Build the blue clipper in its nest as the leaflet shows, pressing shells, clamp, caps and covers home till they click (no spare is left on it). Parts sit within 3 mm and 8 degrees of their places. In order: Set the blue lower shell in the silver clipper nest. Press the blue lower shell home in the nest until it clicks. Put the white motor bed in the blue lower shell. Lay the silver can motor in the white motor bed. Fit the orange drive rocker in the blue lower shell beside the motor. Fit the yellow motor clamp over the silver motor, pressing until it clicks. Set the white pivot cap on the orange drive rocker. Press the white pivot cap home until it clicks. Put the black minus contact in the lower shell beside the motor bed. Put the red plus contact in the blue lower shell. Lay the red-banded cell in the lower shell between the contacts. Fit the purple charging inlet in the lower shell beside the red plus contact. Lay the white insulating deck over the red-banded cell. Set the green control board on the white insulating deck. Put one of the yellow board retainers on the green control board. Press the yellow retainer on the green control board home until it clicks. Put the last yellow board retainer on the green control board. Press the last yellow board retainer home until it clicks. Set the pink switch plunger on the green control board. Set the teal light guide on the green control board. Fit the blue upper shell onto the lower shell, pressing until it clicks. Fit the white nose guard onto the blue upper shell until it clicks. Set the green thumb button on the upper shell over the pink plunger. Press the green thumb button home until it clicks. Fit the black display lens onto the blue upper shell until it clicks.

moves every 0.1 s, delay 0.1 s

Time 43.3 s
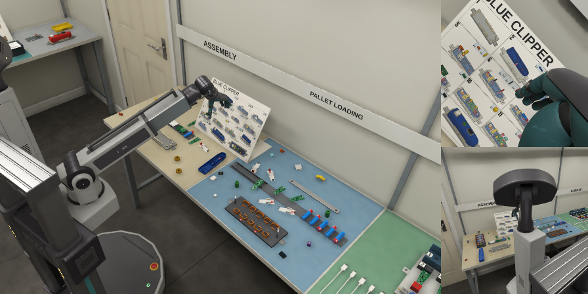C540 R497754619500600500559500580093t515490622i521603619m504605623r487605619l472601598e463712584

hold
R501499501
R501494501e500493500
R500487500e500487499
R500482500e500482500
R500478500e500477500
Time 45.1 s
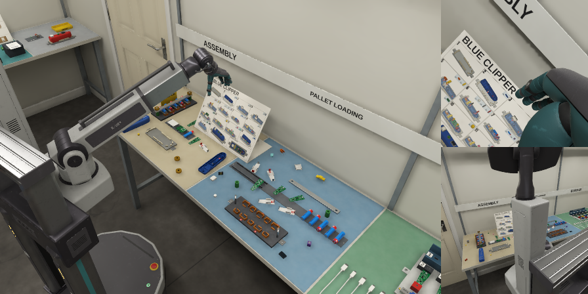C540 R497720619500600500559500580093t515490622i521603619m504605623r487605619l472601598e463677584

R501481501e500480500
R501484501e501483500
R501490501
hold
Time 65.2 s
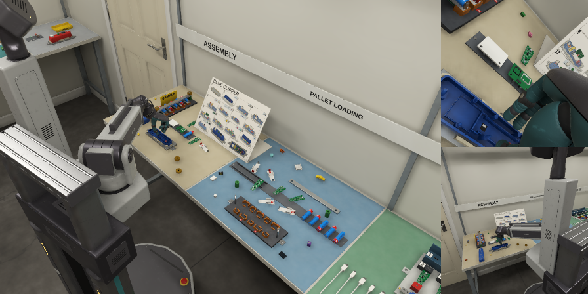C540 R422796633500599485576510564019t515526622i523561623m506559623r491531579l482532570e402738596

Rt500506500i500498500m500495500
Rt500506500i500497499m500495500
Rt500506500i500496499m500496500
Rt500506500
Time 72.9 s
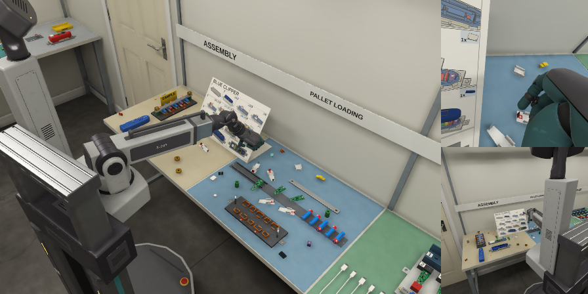C540 R545783581501598517599501485027t516515608i516578607m506536587r492532578l482532570e495731561

R564512491500499499500t501505497i501498498
R564513491500495499500t500501499i500499499
R564514491500493499500t500505499i501493498m500500498r500499498l501500499
R563516490500491499500t500501499i500498500m500500499r499500500l500500501
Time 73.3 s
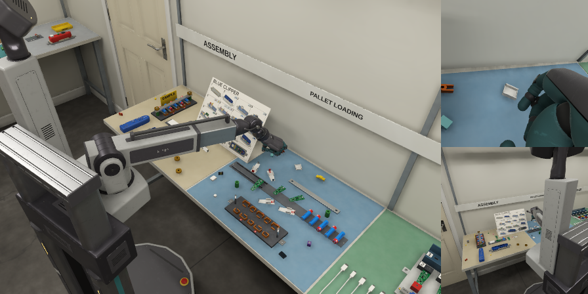C540 R568788578501598518599501489021t517520606i517576605m506536587r492532578l482532570e514735559

R559517490500490499500t500504499i500497499r500500499l501500500
R553518490500491499500t500500499i499502501m500500501r500500501l500500501
R540519493500493499500
R526518496500495499500
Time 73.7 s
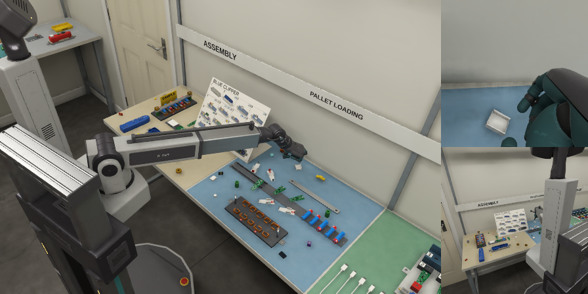C540 R593796573498598517600501503018t517522605i517573605m506536587r492531579l482532570e543743553

R512512499r500500499
Rr500500499
R501501500
hold
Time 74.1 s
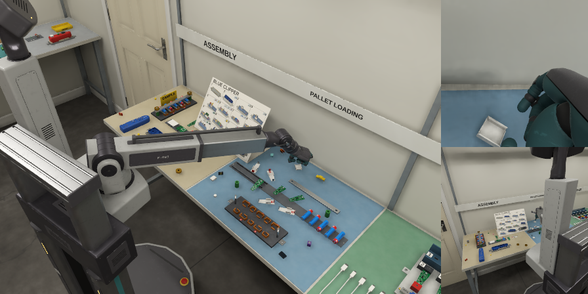C540 R596799573499598517600501505018t517522604i517574605m506536587r492531578l482532570e546746552

hold
R500504503
R501511507
R502517512
R503521516
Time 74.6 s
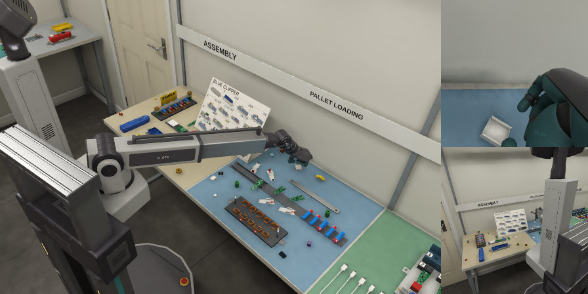C540 R597803575499598517600501505018t517522604i517574605m506536587r492531578l482532570e547749554

R502520515500501500500
R501518508i500499500
R500512502t500501500
Rt501504499i501496499m500499497r500499497l501500498
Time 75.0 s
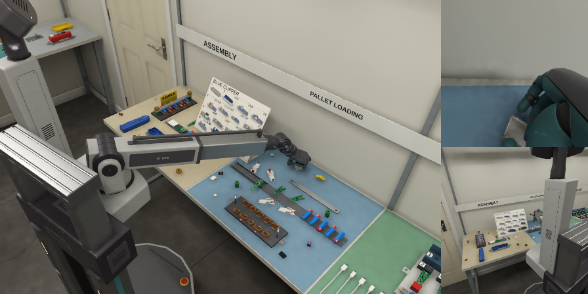C540 R597811579499598517600501504018t517522604i517573605m506536587r492531578l482532570e548756558

Rt500501500i500498500m500501500r500500499l500500501
Ri500499500m500500501l500500501
Rt500502499i500497499m500500499r500500499l501500500
Rt500501500i500498500m500500501r500500501l501501501
Rr499500500
Rt500503499i500497499m500499498r500499497l501500498
Rt501503500i501497500m500500501r499500500l500500501
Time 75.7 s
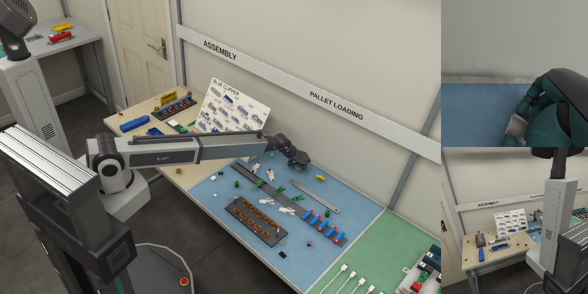C540 R597811579499598517600501504012t517525604i517569605m506536586r491531578l482532570e547756558

Rt501504500i501496500r500500501l500500501
Rt501503500i501496500m500501502r500500501
Rt500500499i500499500m500501500
Rt500502499i500498499m500499497r500499496l501500497
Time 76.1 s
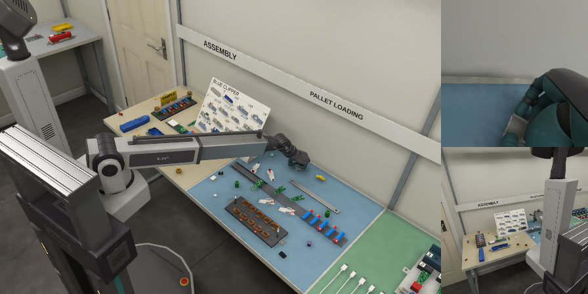C540 R597811579499598518600500504009t517527604i518566605m506536587r491531578l481532571e547756558

Rm500498496l502499496
Rt500503500i500497499m500498496r500499496
Rt500503499i500497499m500498496r500499496l502500496
Rm500498496r500499496l501500497
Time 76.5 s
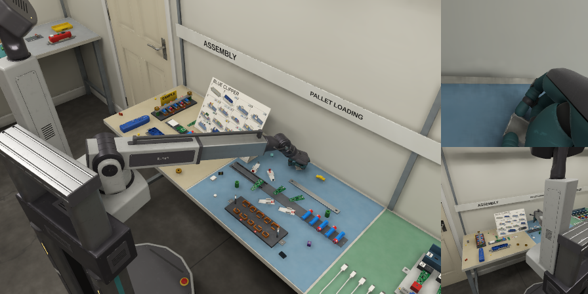C540 R597811579499598518600500504007t517528604i518566605m507534582r491530574l483531566e547756558

Rm500499496r500499496l501500497
Rm500499497r500499496l501500497
R501496501
R501488501m500500497r500500497
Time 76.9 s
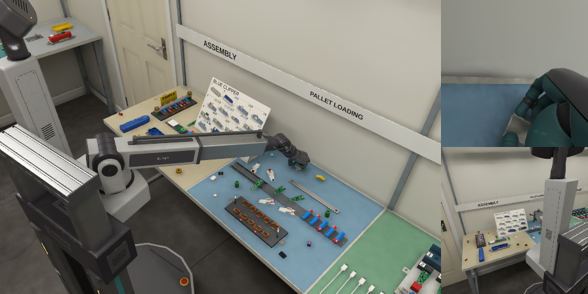C540 R597810579499598517600500504006t518528604i518566605m507533578r492529570l483531562e547755558

R496480497500498500500
R488474491500494499500
R478472483500488499500i501496499r500500497
R468472475501483500500
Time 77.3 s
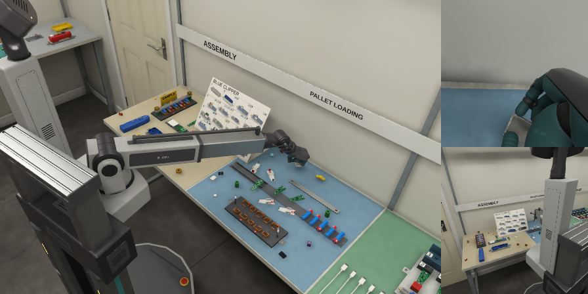C540 R593800575498599517599499513006t518528604i518567605m507533576r492529569l483531561e543747552

R460476470502480500500
R455483467502479500500
R453490465502479500500
R453497464502479500500
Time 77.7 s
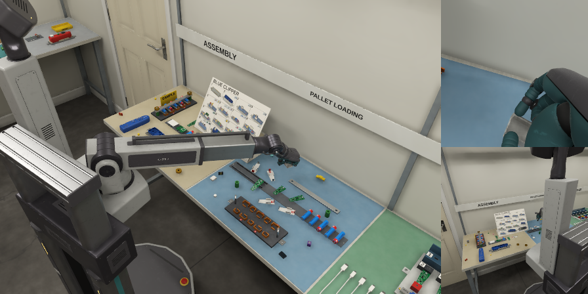C540 R575792561494598518591498541006t518529604i518566605m507533576r492529568l483531561e530740532

R456500465502481501500
R462499468501483501500
R471500474501486501500
R481501483501490501500
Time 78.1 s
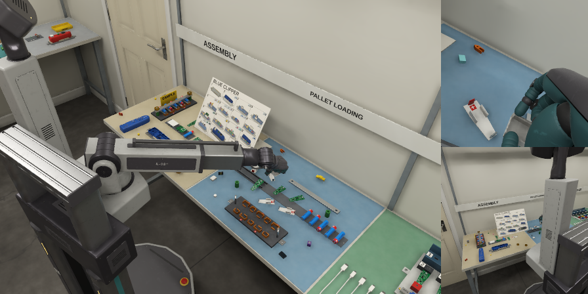C540 R560792548490598518580497560006t518529604i518566605m507533576r492529568l483531561e522740519

R490502491500494501500
R496501497500498501500
hold
hold
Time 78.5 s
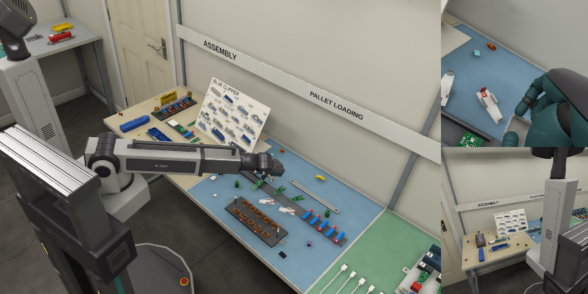C540 R556792544488598518576497565006t518529604i518566605m507533576r492529568l483531561e519740513

hold
B500502500
B501506500
R500500501 B503512500
B504519500
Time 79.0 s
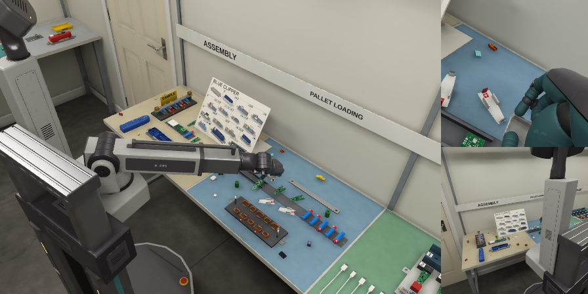C540 R555792545488598518576497565006t518529604i518566605m507533576r492529568l483531561e519740513

B505526500
B506532500
B507537500
B508542500
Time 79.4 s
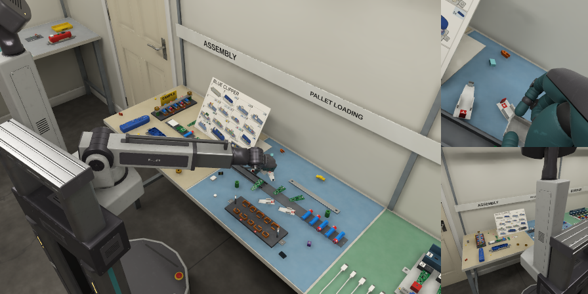C540 R545792556488598518576497565006t518529604i518566605m507533576r492529568l483531561e509740524

B509548500
B510553500
B511558500
B512561500
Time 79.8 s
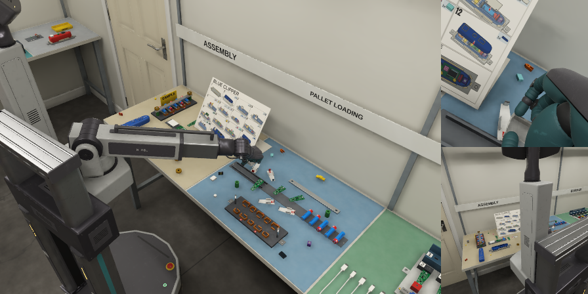C540 R530792572488598518576497565006t518529604i518566605m507533576r492529568l483531561e493740540

B513565499
B513568499
B514570500
B514572500
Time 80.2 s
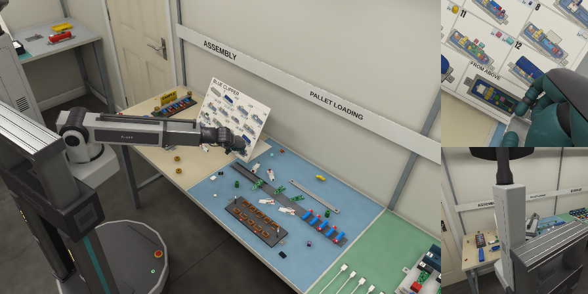C540 R511792593488598518576497565006t518529604i518566605m507533576r492529568l483531561e474740561

B514573500
B514573500
B514574500
B514573500
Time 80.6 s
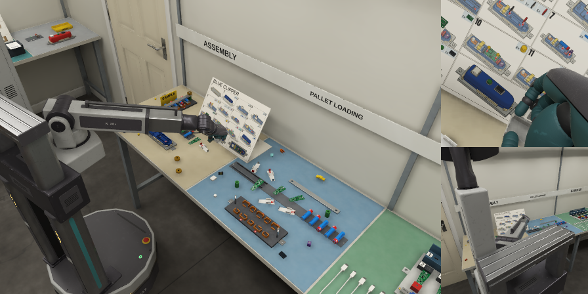C540 R489792616488598518576497565006t518529604i518566605m507533576r492529568l483531561e452740585

B514573500
B514571500
Rt500502499i501495497 B513568500
B513565500
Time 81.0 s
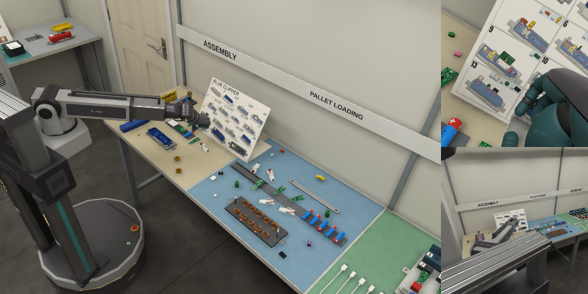C540 R468792639488598518576497565006t518529604i518566605m507533576r492529568l483531561e431740607

B512563499
B511559499
B510554500
B510550500
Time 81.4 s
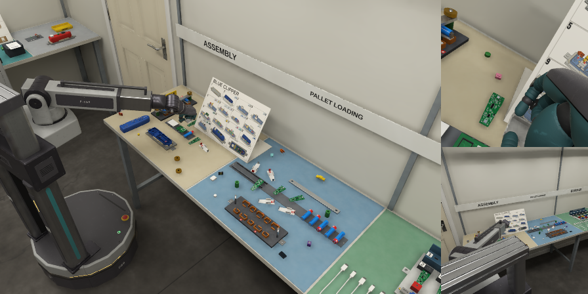C540 R450792658488598518576497565006t518528604i518566605m507533576r492529568l483531561e414740626

B509545500
B507539500
B506534500
B505528500
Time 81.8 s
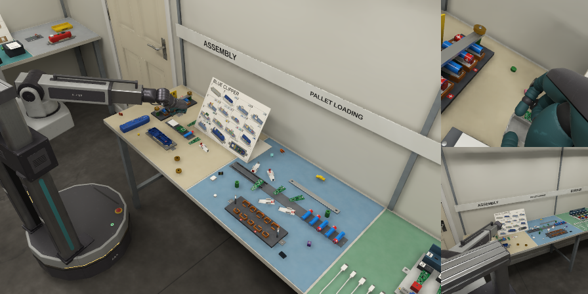C540 R439792670488598518576497565006t518528604i518566605m507533576r492529568l483531561e402740639

B505522500
B503515500
B502509500
hold
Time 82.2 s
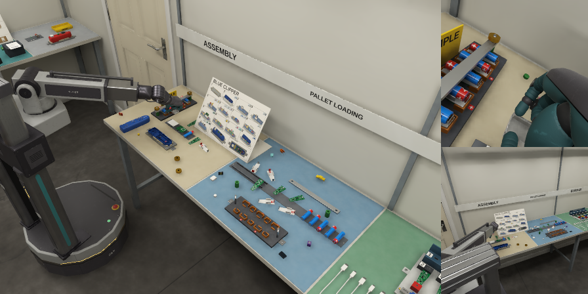C540 R434792676488598518576497565006t518528604i518566605m507533576r492529568l483531561e397740644

hold
hold
hold
hold
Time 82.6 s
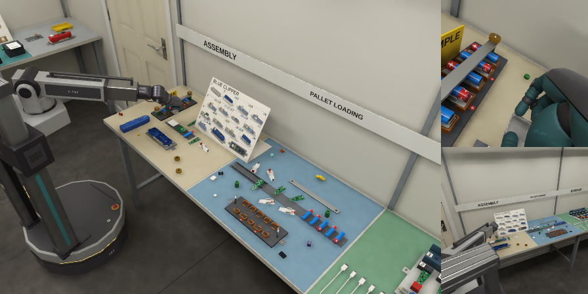C540 R434792676488598518576497565006t518528604i518566605m507533576r492529568l483531561e397740644

R495499495
R489499486
R479500474500499500500
R471502463
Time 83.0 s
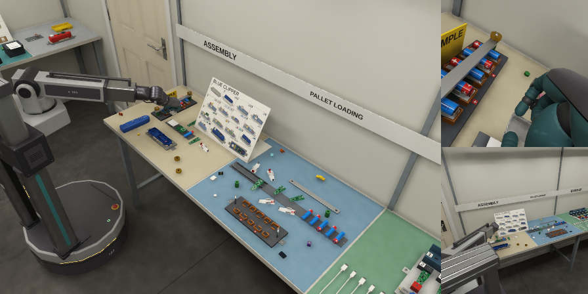C540 R431792672488598518576497565006t518528604i518566605m507533576r492529568l483531561e395740642

R465503455500501500500
R463505451500502500500
R468508456
R475512465499499501500t499503499i500496499
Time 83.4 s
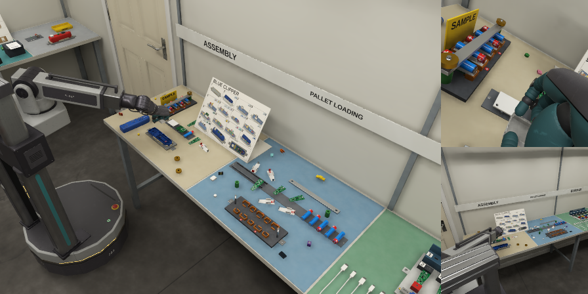C540 R415794650489597519577496564006t518528604i518566605m507533576r492529568l483531561e378742623

R486514479499498501500
R495513490
R499509497
R500503500
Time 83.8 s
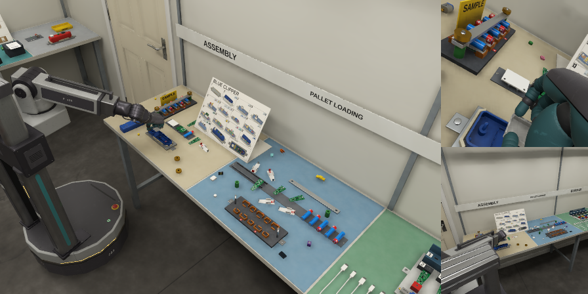C540 R411799644488597519575497566006t517528604i518566605m507533576r492529568l483531561e375746618

hold
hold
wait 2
R500502501500499500500
R499504501
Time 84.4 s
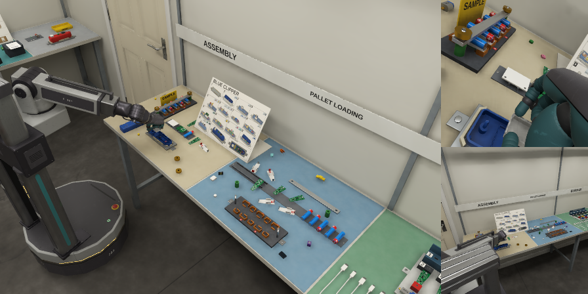C540 R411800644488598518575497566006t517528604i518566605m507533576r492529568l483531561e376746618

R499506501501499500500
R499506501501499500500
R499506501501499500500
R499506501501499500500
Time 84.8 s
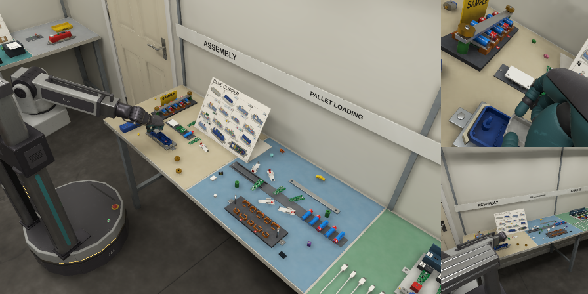C540 R411802644488597520574496567006t517528604i518566605m507533576r492529568l483531561e375748617

R499506500501499500500
R500505501
R500505501
R500506501
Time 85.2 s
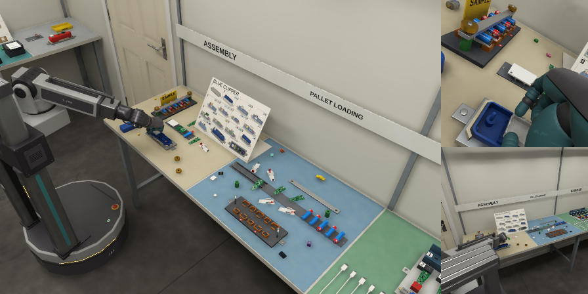C540 R410804644487597521574495568006t517528604i518566605m507533576r492529568l483531561e376751617

R500506501
R500505501
R501503501
hold
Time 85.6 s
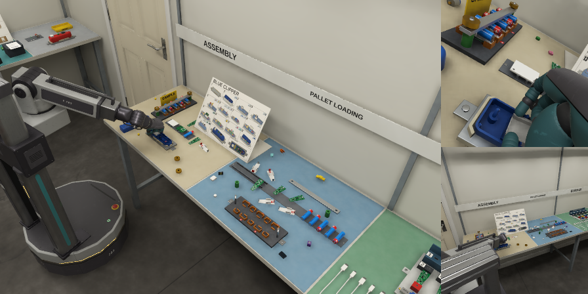C540 R410806644487597521573495568006t517528604i518566605m507533576r492529568l483531561e376752617

hold
hold
R501499500502500502500
R501497500506499505500
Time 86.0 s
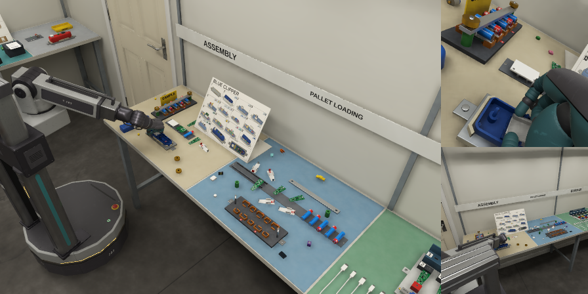C540 R410806644486597521574495568006t517528604i518566605m507533576r492529568l483531561e376752616

R501496500509499507500
R502496499509500508500
R501497500507500507500
hold
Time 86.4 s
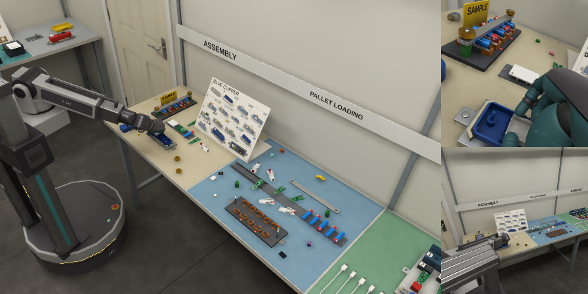C540 R411805644476592532574495567006t517528605i518566605m507533576r492529568l483531561e381754612

hold
R500500502
R500502502
R500504501
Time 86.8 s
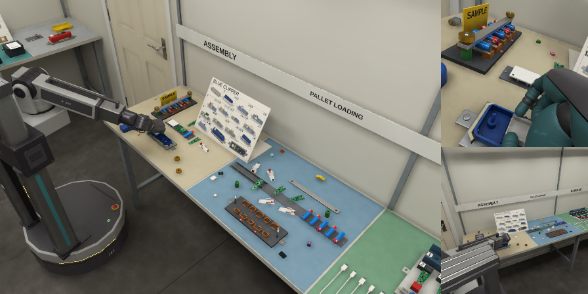C540 R410805644476591533574495568006t517528605i518566605m507533576r492529568l483531561e382754612

R500506501
R501505501
hold
hold
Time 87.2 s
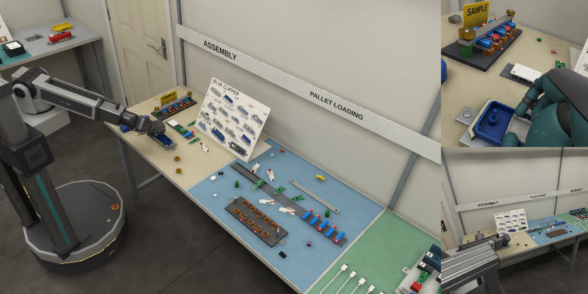C540 R410806644476591533574495567006t517528605i518566605m507533576r492529568l483531561e382756612

hold
R500501501t500501499i500499499r500500499
Rt500499500i500501500r499500500l500500499
Rr499500500l500500499
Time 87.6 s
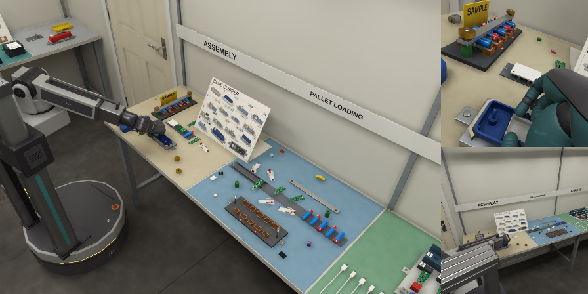C540 R410806644476591533574495567006t517528604i518566605m507533576r492529569l483531560e382756612

Ri500501500r500500499l500500501
Rt500498500i500501500r501500500l500500501
Rt500497500i500502500
Rt499492502i499506500m500500502r500500501l500500502
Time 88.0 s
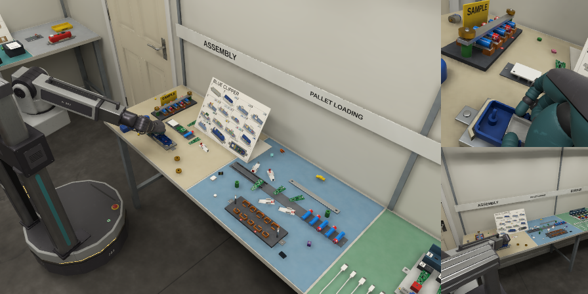C540 R410807644476591533574495568008t518527604i518568605m507533576r492529569l482531560e382756612

Rt499492501m500502506r499500503l500501506
Rt499492501m500502508r499500505l500501505
Rt499492501m500503508l500502504
Rt499491501r500501503l500501502
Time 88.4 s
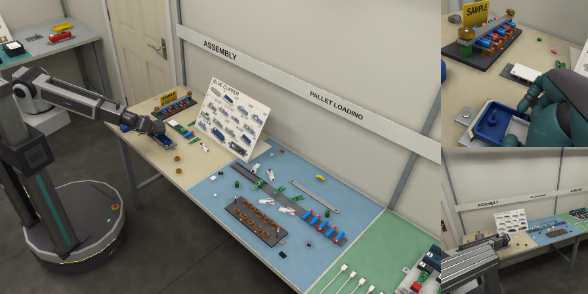C540 R411806644476591533574495568013t517526604i517573605m507535583r491529574l482532565e382756612

R499501500t499491501r500501503l500501502
Rt499490501m500501502l500500502
Rt499489500r500501503l500500504
Rl500500504
R499495500t499488500r500501501l500500502
R498485500t499490500l500500502
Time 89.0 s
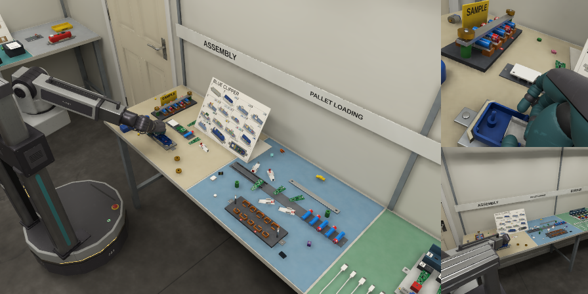C540 R411806644476591533574496568015t517525605i517573605m507536587r492531578l482532569e382755612

R498472502500499500500t500497500i500499500
R498463508499497499500t501507498i500496499m500499497r500499497l501500499
R496463521498493497500t500501499i500499500m499500500r500500499l500500501
R493469533496489496500t501502499
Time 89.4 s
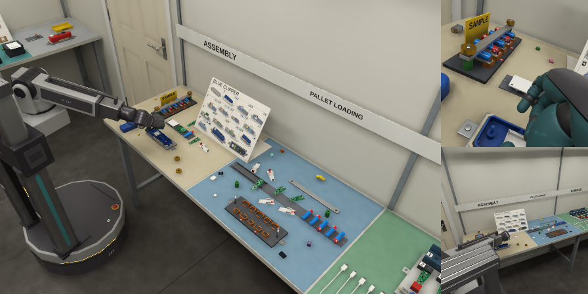C540 R410794646476592531571495570017t516521605i517571605m507536585r492531577l482532569e381743615

R488478546494484495500t500501500i500499500l500500501
R482487555494481493500t501500500i500501500m500500501
R477493560495480493500t500501499
R474497560496480493500t500501499
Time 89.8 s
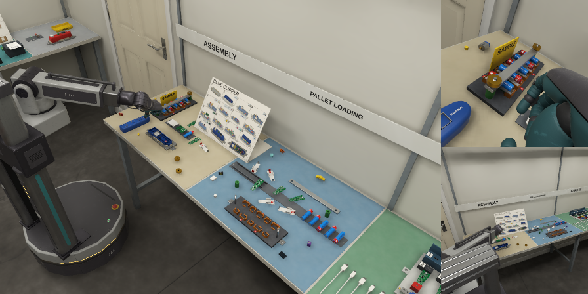C540 R403786665478596517552496585017t517522605i517572605m506536587r492531578l482532570e377735635

R473500560497479494500
R473502560498479494500
R478504561498477495500
R484506561499475495500
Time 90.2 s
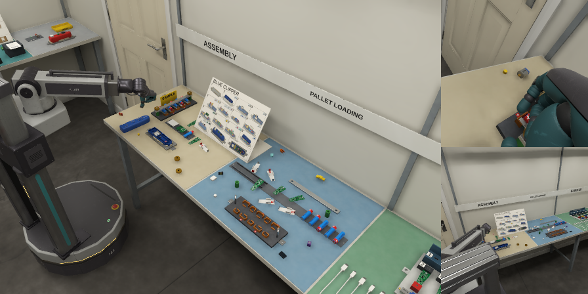C540 R393786686483598508528497596017t517523604i517572605m506536587r492531578l482532570e373734651

R495508559500473495500
R506510557500471495500
R519512553501469495500
R528513550501468496500
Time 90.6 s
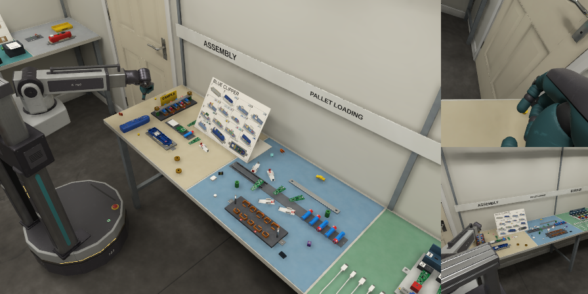C540 R390789714491600499483499598016t517523604i517572605m506536587r492531578l482532570e383737681

R535513545501469496500
R539512541502469496500
R540512536502471497500
R540512531502474498500
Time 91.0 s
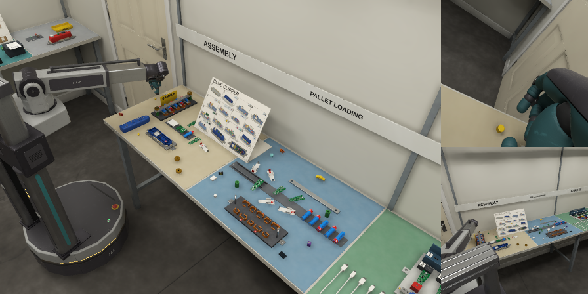C540 R404794732497600498440500580016t517523604i517572605m506536587r492531578l482532570e406741705

R532509524502480498500
R523506516501487498500
R512504508500493499500
hold
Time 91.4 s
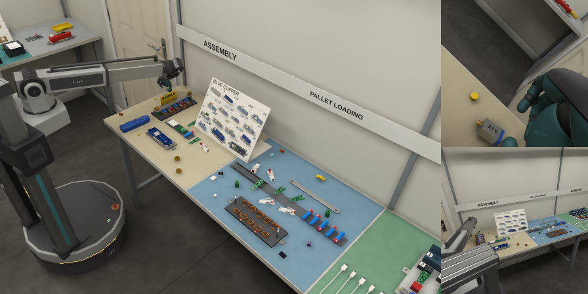C540 R416798742500600499421500562016t517523604i517572605m506536587r492531578l482532570e419744716

hold
R500499500
hold
hold
